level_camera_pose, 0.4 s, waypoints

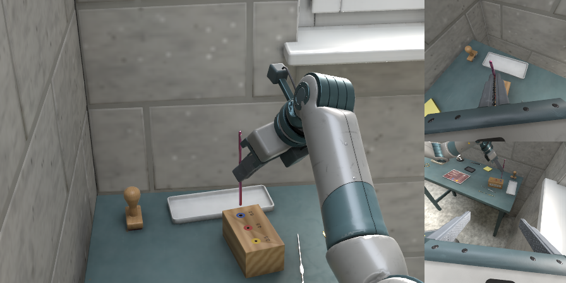R 547 488 1221, -72 63 -29, -37 0 93, 128. L 42 633 1040, -42 76 50, 76 -1 65, 3. Camera 784, -1 48 88, 100 2 0
R637622555428563471463500593128 L510658510458576550576499565003

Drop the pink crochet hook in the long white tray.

L507656519448575541585539536000
